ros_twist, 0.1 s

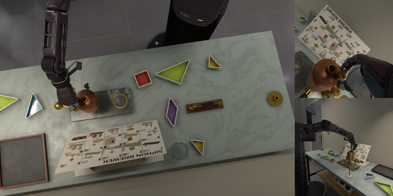R 567 -323 227, -1 -1 -100, 83 55 -1, 27, tips 12 19 104, 20 59 105, 5 59 105, -8 34 55, -18 32 49. Base. Camera 632 10 1266, -16 -6 -98, -36 93 0

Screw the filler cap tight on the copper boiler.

twist: {linear: {x: -0.004, y: -0.006, z: -0.004}, angular: {x: 0.04, y: 0.04, z: 1.65}}
gripper: {position: 0.027}
thumb: {thumb_x: 0.000, thumb_y: 0.000, thumb_z: 0.000}
index: {index_x: 0.000, index_y: 0.000, index_z: 0.000}
middle: {middle_x: 0.000, middle_y: 0.000, middle_z: 0.000}
ring: {ring_x: 0.000, ring_y: 0.000, ring_z: 0.000}
little: {little_x: 0.000, little_y: 0.000, little_z: 0.000}
cmd_vel: {linear: {x: 0.000, y: 0.000}, angular: {z: 0.00}}
